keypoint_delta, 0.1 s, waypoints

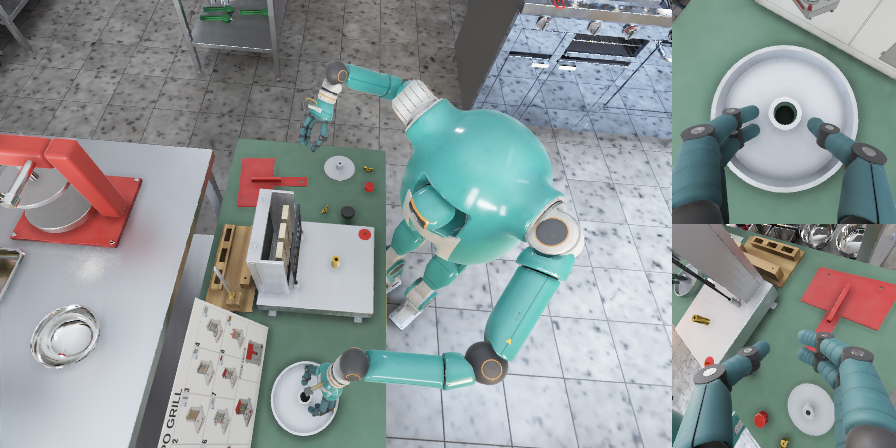R -35 958 822, -33 76 -56, -57 31 76, 30, tips 0 -24 145, 12 23 146, -12 23 147. L -10 1129 81, -44 87 -22, -42 1 91, 53, tips 0 35 145, 12 -35 146, -12 -35 146. Base. Camera 1174, 5 88 48, 100 -5 0

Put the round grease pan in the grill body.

R500500499498500504503498497t500499500i500500500m500501500 L491517496501499496498500505t500500501i500501500m500501500 B500500500
